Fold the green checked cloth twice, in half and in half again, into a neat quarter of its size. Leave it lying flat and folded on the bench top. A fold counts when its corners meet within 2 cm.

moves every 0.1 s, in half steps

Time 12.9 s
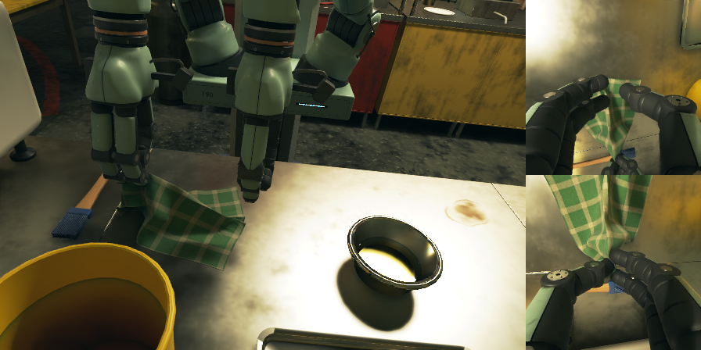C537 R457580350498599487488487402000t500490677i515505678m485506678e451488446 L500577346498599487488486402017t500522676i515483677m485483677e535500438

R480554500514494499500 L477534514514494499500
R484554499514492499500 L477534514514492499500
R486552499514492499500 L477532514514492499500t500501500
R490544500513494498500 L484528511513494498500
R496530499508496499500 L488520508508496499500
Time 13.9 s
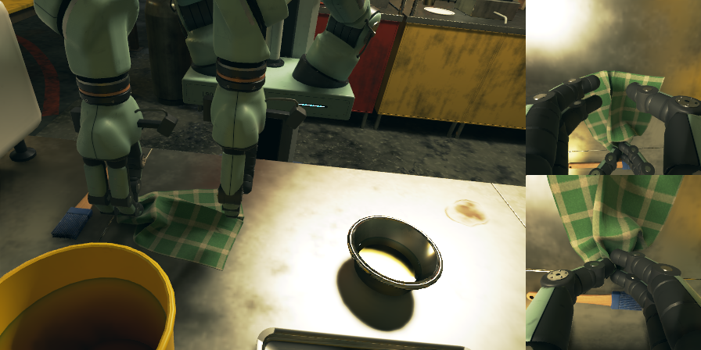C537 R453594350500600500495500400000t500490677i515505678m485506678e450502436 L495586350500600500494500400034t500529676i515473678m485473678e529515432

hold
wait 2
L492518501
L485538503t500497499i500502499m500503499
L485552505t500499500i500501500m500501500
L491548502t500499500i500501500m500501500
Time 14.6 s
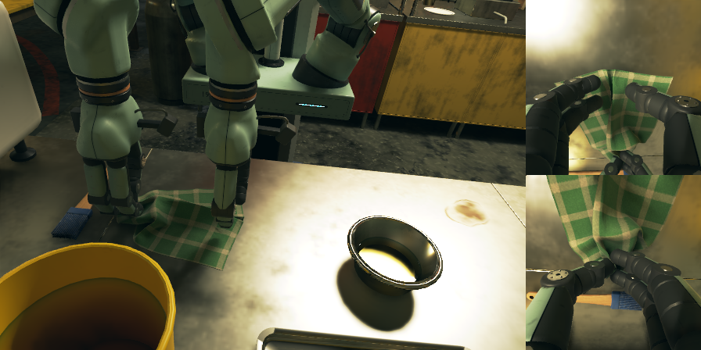C537 R453594350500600500495500400000t500490677i515505678m485506678e450501436 L492593350500600500494500400031t500528676i515474678m485474678e528517432

L496538501t500496499i500503499m500503499
L498524500t500500501i500501500m500501500
L500510502t500498500i500501500m500501500
L502508502t500496499i500503500m500503500
Lt500494498i500505499m500505499
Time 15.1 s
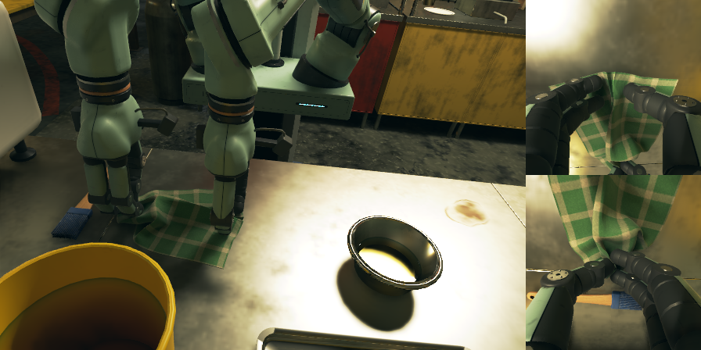C537 R453594350500600500495500400000t500490677i515505678m485506678e450501436 L492597350500600499494499400026t500525676i515476677m485476677e527517432

L500508500t500496499i500503500
Lt500499500m500501500
Lt500501501i500499501
hold
Lt500497500i500502500m500502500
Lt500493498i500505499m500506499
Lt500493498i500506499
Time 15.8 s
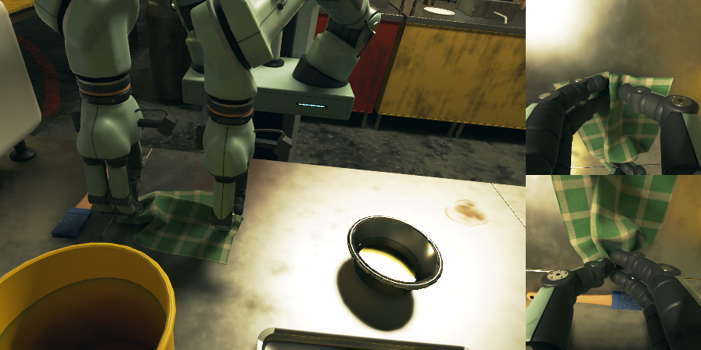C537 R453594350500600500495500400000t500490677i515505678m485506678e450502436 L492597350500600500494500400011t500517674i515483676m485483676e527518431

Lt500494498i500505499m500506499
Lt500496499i500504500
Lt500497500i500503500m500503500
Lt500497500m500503500
Lt500497500i500502500
Lt500495499i500503500m500504500
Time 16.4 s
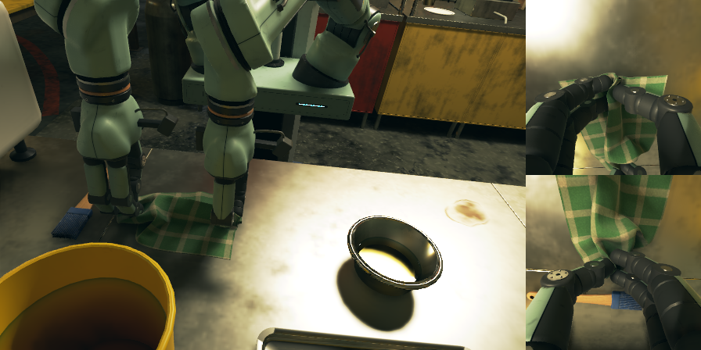C537 R453594350500600500495500400000t500490677i515505678m485506678e450501436 L492598350500600500494500400000t500511673i515489675m485489675e527518431

Lt500492497i500506499m500507498
Lt500492497i500507498m500507498
Lt500492497i500507498m500507498
hold
Lt500492497i500507498m500507498
Lt500491497
L502502500
R500490500 L502492500498500500500t500491496i500508497m500508497
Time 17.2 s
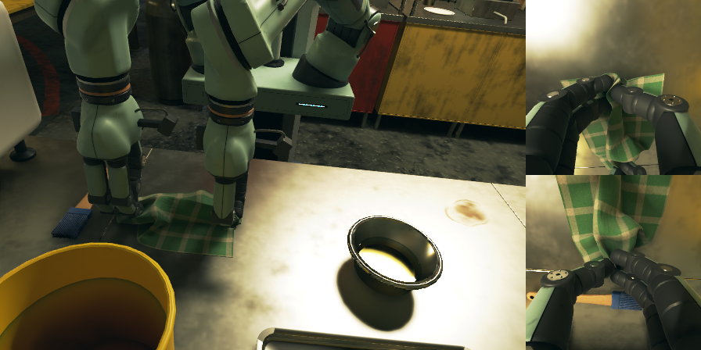C537 R453594350500600500494500400000t500490677i515505678m485506678e450501436 L492597350500600500494500400000t500508673i515490676m485491676e527518431

R502478502498502500500 L502480500496502499500t500491496i500509497
R504458503494504501500 L502460502494504501500t500490496m500509497
R505444505489506502500 L506444501492504501500
R509436504487506502500 L515434495487506502500i500509497
R516436503486506501500 L522434490486506501500t500489495i500510496m500509496
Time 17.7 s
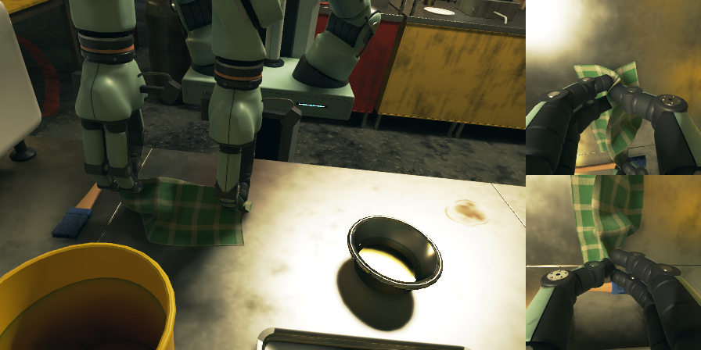C537 R454581351499600492490492401000t500490677i515505678m485506678e450493442 L494585350499600492490492401000t500508674i515491676m485491676e529508436

R524442500484508501500 L532442482484508501500m500510496
R531450498484508501500 L541452475484508501500i500510496e520454524
R529468495486506501500 L540468473486506501500e517466517
R523484496489504502500 L531482477489504502500e517478509
R513494498 L519496487494502501500
